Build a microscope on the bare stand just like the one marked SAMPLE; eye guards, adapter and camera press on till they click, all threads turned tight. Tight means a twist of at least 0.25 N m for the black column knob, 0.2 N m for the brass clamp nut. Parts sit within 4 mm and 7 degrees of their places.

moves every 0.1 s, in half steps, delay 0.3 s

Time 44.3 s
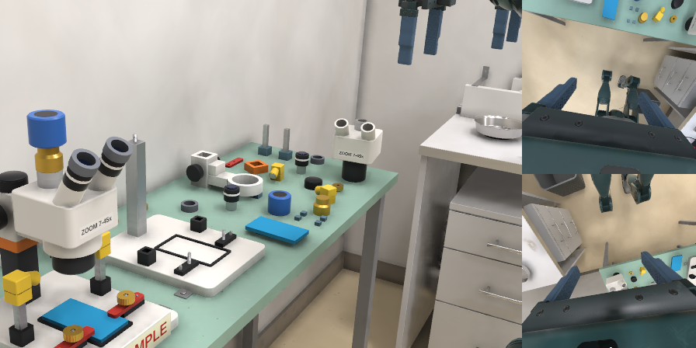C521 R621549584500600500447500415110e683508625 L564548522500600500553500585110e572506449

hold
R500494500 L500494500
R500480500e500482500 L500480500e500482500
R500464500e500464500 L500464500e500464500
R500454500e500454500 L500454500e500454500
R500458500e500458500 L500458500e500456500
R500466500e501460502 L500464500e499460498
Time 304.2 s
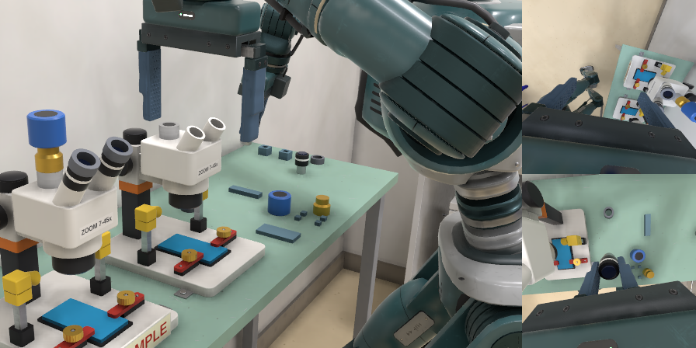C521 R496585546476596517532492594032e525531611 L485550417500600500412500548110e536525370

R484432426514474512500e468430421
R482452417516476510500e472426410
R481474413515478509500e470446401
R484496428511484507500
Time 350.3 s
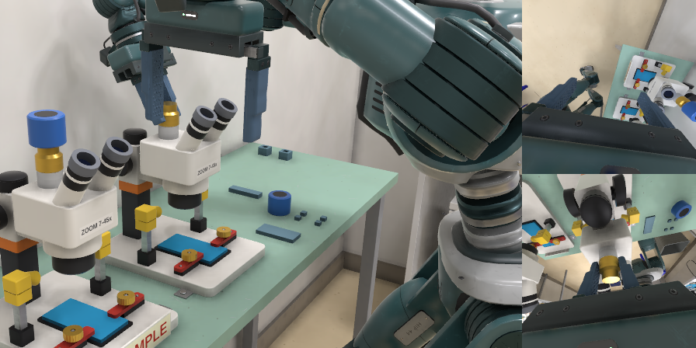C521 R464578520542588477547501588034e502535576 L486550417499600500412499548110e535526370

R500512500502502499500
R500502500500502497500
R500492500
R500490500
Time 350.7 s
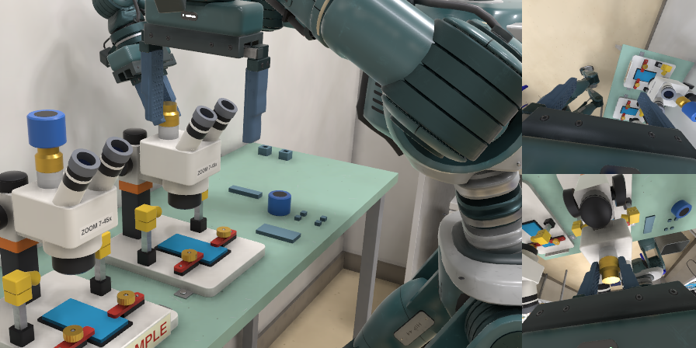C521 R464578520542588476548501588034e502535576 L486550417500600500412499548110e535526370

R500490500500500497500
hold
hold
hold
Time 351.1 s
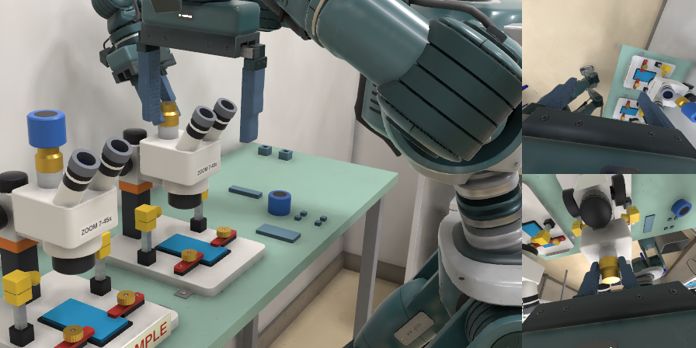C521 R463578520542587477548500588034e502535576 L485550417500600500412500548110e535526370

R501494502
R501498502499500498512
R500500500
hold
R500504500
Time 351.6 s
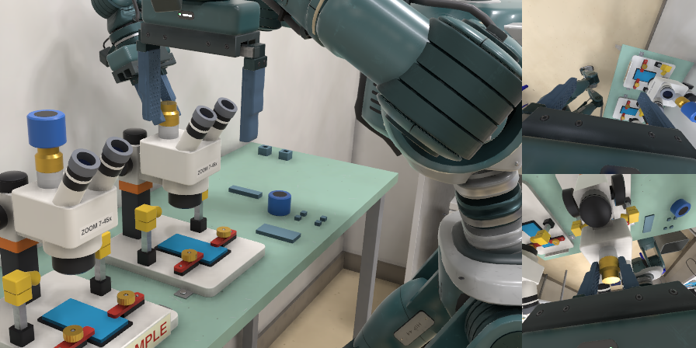C521 R464578520543587477548500588036e502534576 L485550417500600500412500548110e535526370

hold
hold
hold
hold
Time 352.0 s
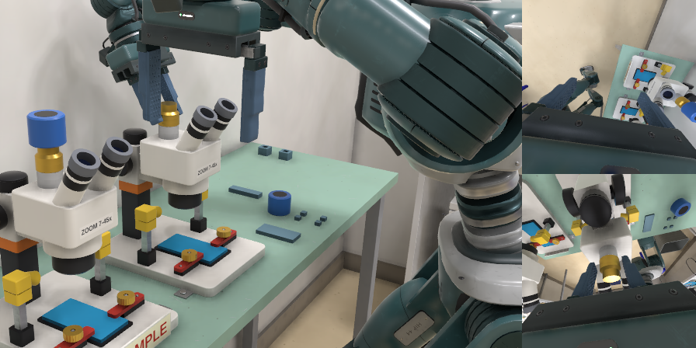C521 R464578520543587476548500588046e502535575 L485550417500600500412500548110e535526370

hold
R500478500
R501454502
R510442513501498502500e512464511
R521450529502498506503
R536470555503496510500
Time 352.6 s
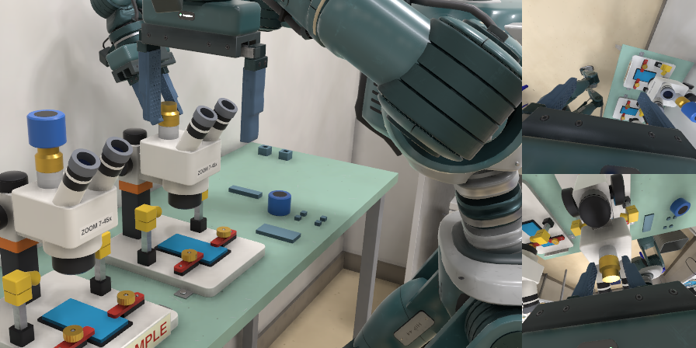C521 R463575521543587476548500588046e503532575 L485550417500600500412500548110e535526370

R551492577503494513505
R560512585504492515500
R560524582505490516507
R559544571507490515500
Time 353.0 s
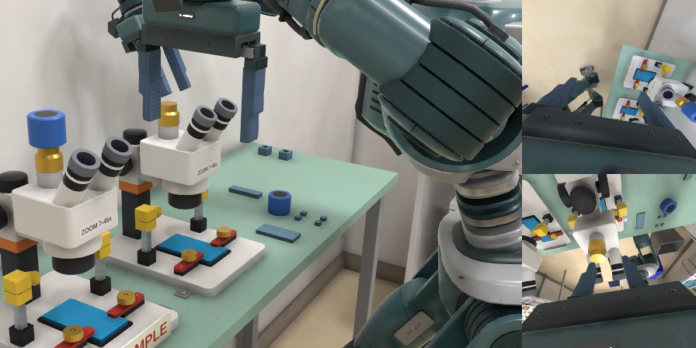C521 R469567529539590479546501589046e509527589 L485550417500600500412500548110e535526370

R557560559507490515500
R557572549507492515500
R555576543506492513503
R554580542506492513500
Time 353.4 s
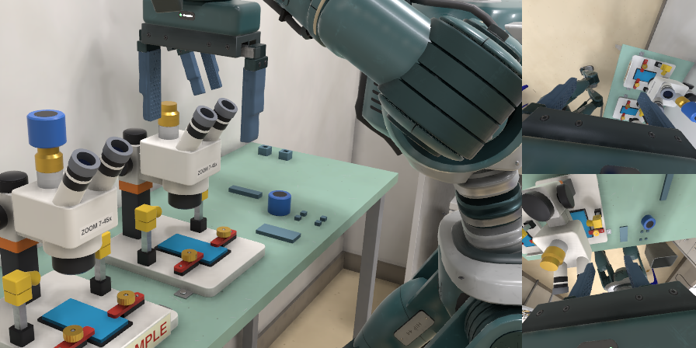C521 R482573545529594485540503592053e522530607 L485550417500600500412500548110e535526370

R552580540506490513500e555526543
R552580540506490513500e557524539
R552580540507492515503
R554580542507492515500
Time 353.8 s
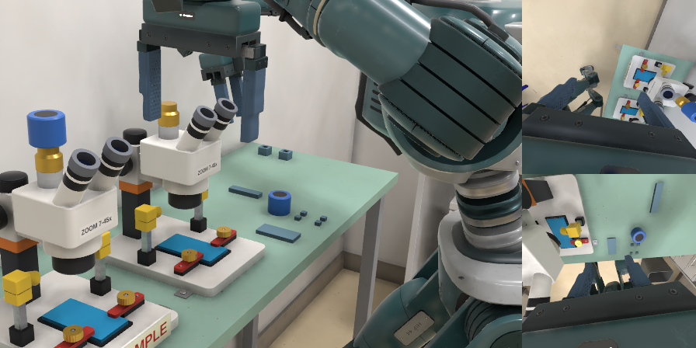C521 R493590555519598490534503594056e533536619 L485550417500600500412500548110e535526370

R552580540506492513500
R551578539506492513500
R550576537506492513500
R535564528506494511500
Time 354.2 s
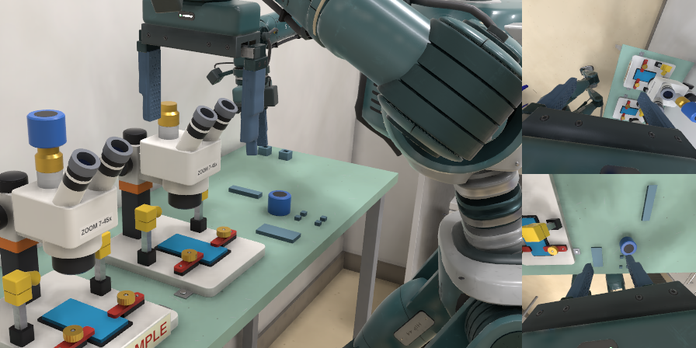C521 R504607564509599496527502596059e547543626 L485550417500600500412500548110e535526370

R522550518505496506503
R510530510
R502514503
R501506502
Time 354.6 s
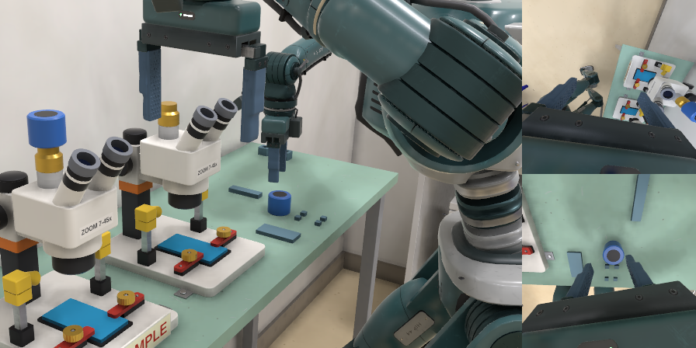C521 R513622571501600500522500598059e557548630 L485550417500600500412499548110e535526370

hold
hold
hold
hold
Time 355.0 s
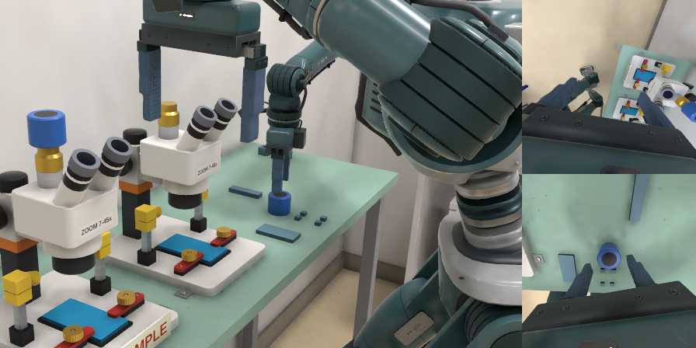C521 R514625571500600500521500598062e557549630 L485550417500600500412500548110e535526370

R500516500
R500532500
R500540500e488506497
R500540500
R500540500
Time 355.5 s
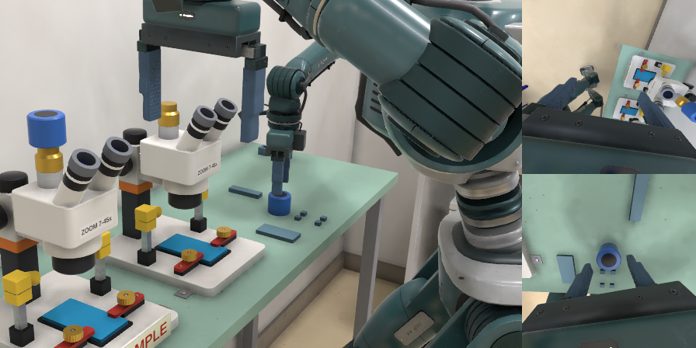C521 R514628572500600500521499598062e556550629 L485550417500600500412500548110e535526370

R502536499
R500522500
hold
hold
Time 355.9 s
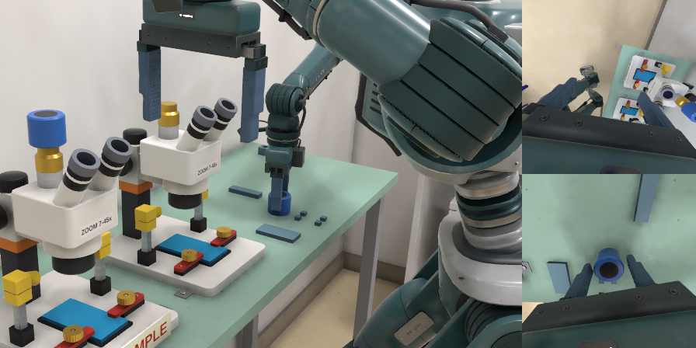C521 R515637571500600501521499598062e554552628 L485550417500600500412500548110e535526370

R500500500498500501460
R500500500498500501460
R500500500500500500460
R500498500500500500460
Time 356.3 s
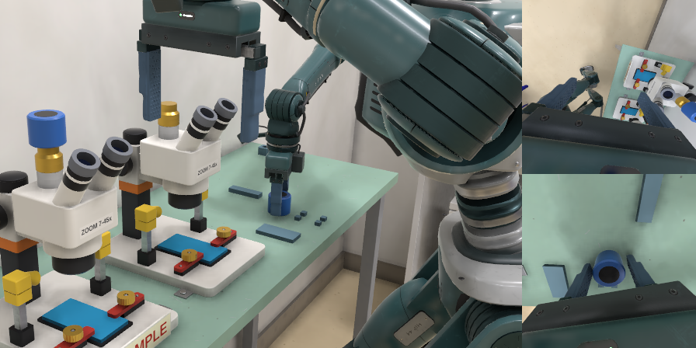C521 R514638571500600500521500598060e554552628 L485550417500600500412500548110e535526370

R500500500500500500490
R500500500500500500490
R500500500500500500490
hold
hold
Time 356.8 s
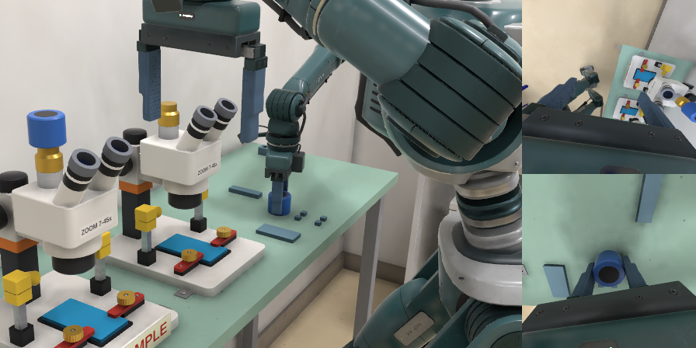C521 R515638571500600500521500598047e554552628 L485550417500600500412500548110e535526370

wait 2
R498470497
R492440493
R477422477500502500500
R460414460
R451410452502502499500e434466478
R451410452502504499500e434458471
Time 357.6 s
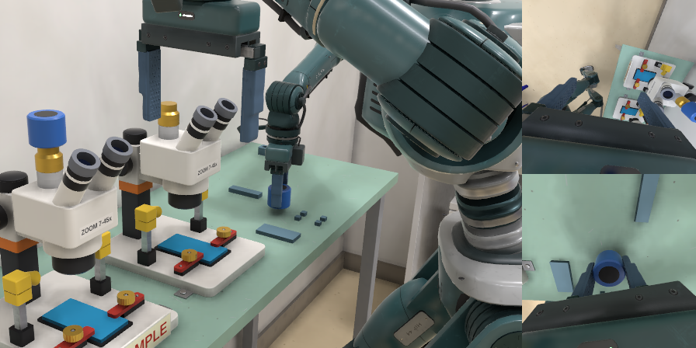C521 R513630570500600500522500598047e553549629 L485550417500600500412500548110e535526370

R450408450500504500500
R450410450500504500500
R449408449
R450410450500504500500
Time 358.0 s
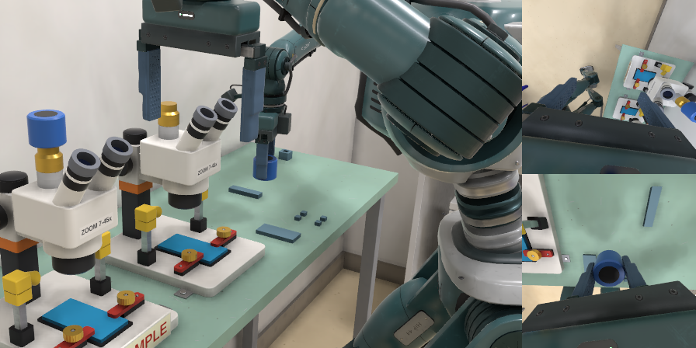C521 R503610560500600500524500597047e540542623 L485550417500600500412500548110e535526370

R449410452
R450410453498504501500
R450410450498504501500
R449410449500504500500e457446440
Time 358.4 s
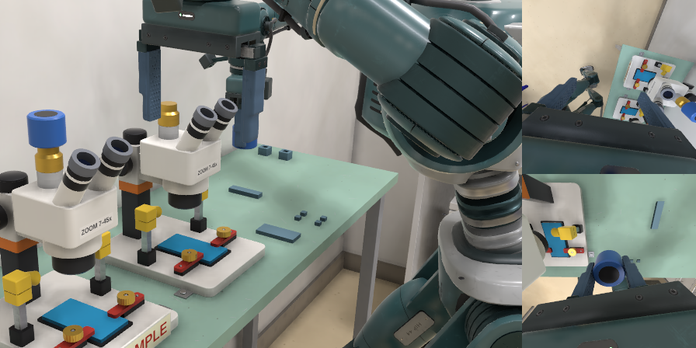C521 R493591549500600500527500596047e528533614 L485550417500600500412500548110e535526370

R448414447500504500500
R444422445
R435444437500504500500
R428470429
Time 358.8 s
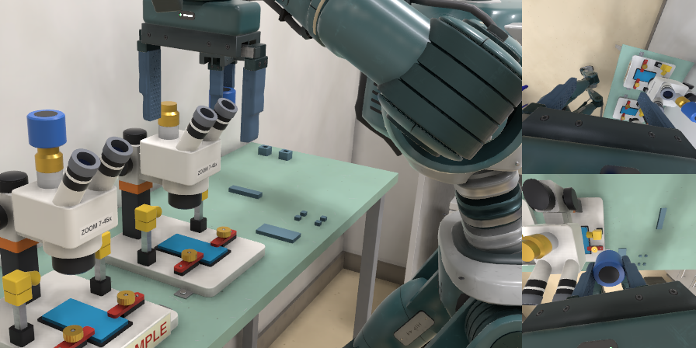C521 R482572539500600500529500596047e519523602 L485550417500600500412500548110e535526370

R439494439500502503500
R456510458500502503500
R475512479
R488506492
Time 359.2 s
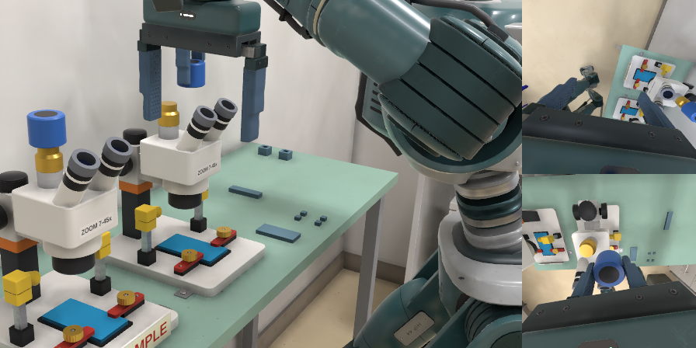C521 R468562525501600500532500595047e510519584 L485550417500600500412500548110e535526370

R495502497
hold
hold
hold
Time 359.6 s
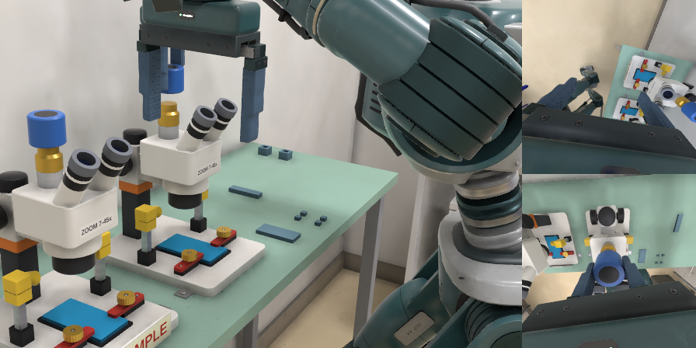C521 R464563520500600500532500595047e508519581 L485550417500600500412500548110e535526370

hold
R501514502
R501526502
R501528502
R500524500
